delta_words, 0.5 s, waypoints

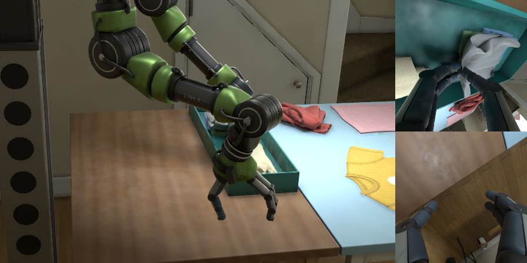R 125 667 1132, 27 96 6, 94 -24 -25, 90, tips 0 -54 146, 12 53 147, -12 52 147. L 135 737 1781, 11 87 48, -23 -45 86, 0, tips 0 6 145, 12 -8 147, -12 -8 147. Base. Camera 788, 1 39 92, 100 -4 0

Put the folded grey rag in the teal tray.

R away 1 close 1t500501500i500500500m500500500 L up 1 near 3 tipaway 0 open 29t500521500i500483500m500482500 B500500500
